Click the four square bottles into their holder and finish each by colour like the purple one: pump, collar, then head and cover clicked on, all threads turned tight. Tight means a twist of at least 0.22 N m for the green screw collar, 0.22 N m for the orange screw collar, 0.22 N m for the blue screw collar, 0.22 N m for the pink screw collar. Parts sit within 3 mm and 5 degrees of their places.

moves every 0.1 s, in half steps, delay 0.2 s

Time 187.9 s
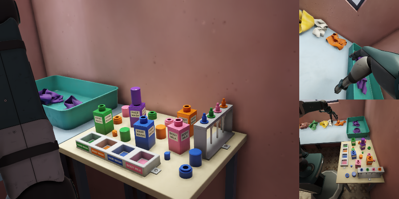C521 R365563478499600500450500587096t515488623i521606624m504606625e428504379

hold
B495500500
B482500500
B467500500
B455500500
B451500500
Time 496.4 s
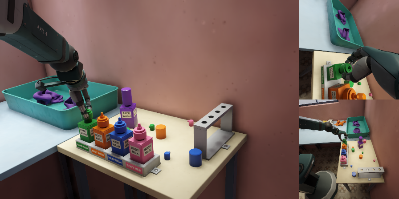C521 R441587459510599501497500600030t513524624i524570625m507569626e432499349

R509504494516568549500
R507504493520562546500
R505506492523552541500
R504506493525542535500
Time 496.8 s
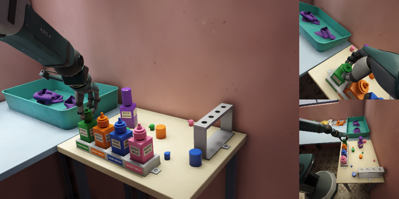C521 R442587459480597510541499591030t513524624i524569625m507569625e433498347

R502506494520530525500
R500504496514518516500
hold
hold
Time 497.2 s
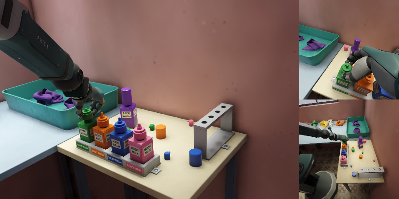C521 R442587459463586535568500573030t514524624i524569625m507569625e433497343

hold
R497502501497498498500t501505499i499498499m500498499
R496500502492488490500t499500500i500501500m500499500
R493500507477462466500t500498500i500502500m500502500
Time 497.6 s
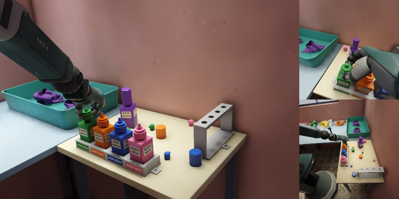C521 R442587459461584538570500571030t515524624i524569625m507569625e433497343

R491498511464434446500t500496500i500504500m500504500
R489498510467418436500i500503500
R487498506480410435500m500502500
R487500501493408434500
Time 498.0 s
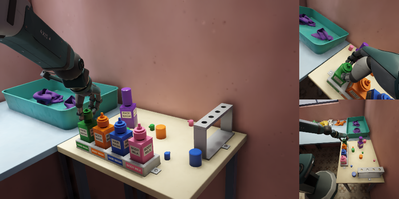C521 R442587459480598510541499591036t515521625i524573625m507572625e433498347

R488502497504408431500
R488504492517412430500
R488506490525422433500
R493504493518454457500
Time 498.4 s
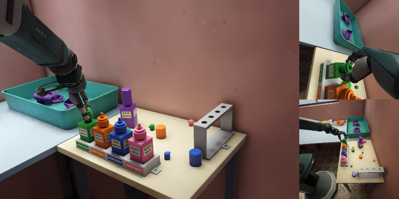C521 R441588459522597506480499598039t515520624i524574625m507573625e432498349

R497500498508484484500
R500500500
hold
R500500500t500506500i500495500m499496501
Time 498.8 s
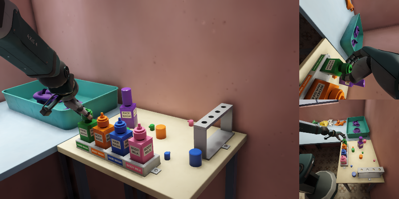C521 R441588459546583530446500584039t515520624i524574625m507573625e431497344

R500500500498502503500
R502500501497504505500t500506500i500495500m500496500
R503498502491512513500t500501500i500499500m500499500
R504498505486526525500t501506499i499497500m500497499
R507498507483548544500t501511498i499495499m500494498
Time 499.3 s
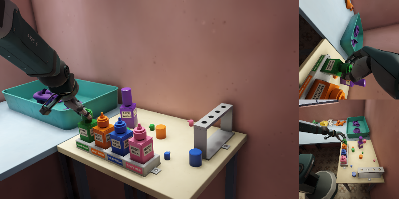C521 R441588459545585528447500585032t515523625i524570626m506571626e431497345

R510498507482570557500t502514496i499494498m500493497
R511498505488580563500i499494498m500494498
R511498502498586563500t503514496i499492498m500493498
R511500498510586561500t503514497i499493499
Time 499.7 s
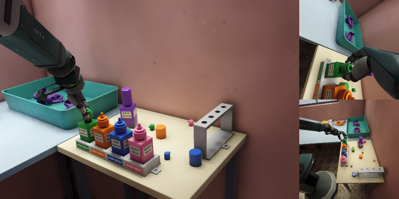C521 R441588459523597506479499598030t514525624i524569626m507570625e432498349

R512502493520584561500
R508504491532580561500
R508506488539572558500
R505504492527544539500
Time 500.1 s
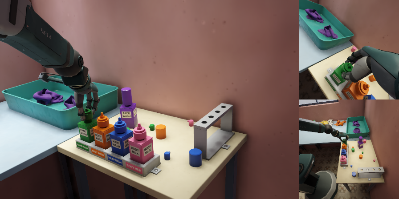C521 R441588459479597511543499590029t514525624i524569626m507570624e433498347

hold
hold
hold
hold
